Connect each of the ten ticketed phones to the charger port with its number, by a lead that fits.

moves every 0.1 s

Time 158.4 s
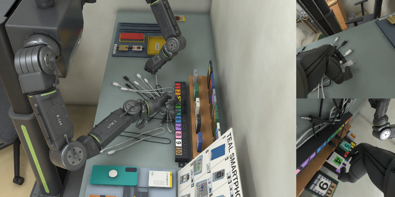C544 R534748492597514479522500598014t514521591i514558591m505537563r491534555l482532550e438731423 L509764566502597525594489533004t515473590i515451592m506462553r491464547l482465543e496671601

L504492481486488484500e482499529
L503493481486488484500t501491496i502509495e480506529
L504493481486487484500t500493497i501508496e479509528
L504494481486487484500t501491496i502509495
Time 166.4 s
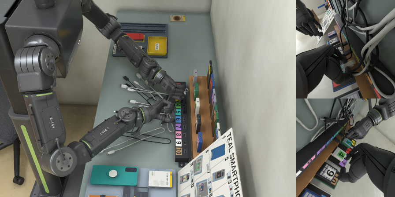C544 R530748482597514479522500598014t514521591i514558591m505537563r491534555l482532550e432729416 L543759522594534502496505600004t515474591i515452593m506462553r491464547l482465543e456727601

R488499501 L499500501501505500500
R483499501 L499500501502507500500
R482500500 L498500501502507500500
R481500501 L499500501
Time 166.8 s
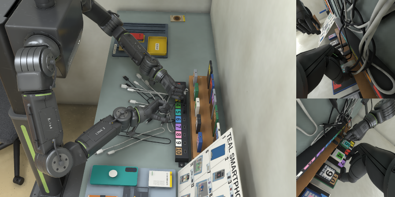C544 R525748483597514479522500598014t514521591i514558591m505537563r491534555l482532550e428729415 L543759522594534496503503600004t515474591i515452593m506462553r491464547l482465543e458725603

R482499501 L499500501501503500500
R487499501
hold
L500499500
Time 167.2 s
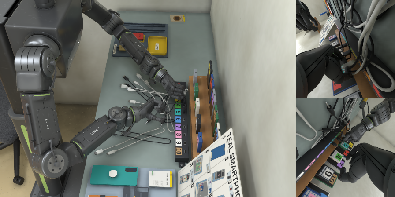C544 R521748483597514479522500598014t514521591i514558591m505537563r491534555l482532550e425729415 L543759522594534494505503600004t515474591i515452593m506462553r491464547l482465543e459724604

hold
hold
hold
L499500500500499500500
L498501499500497500500
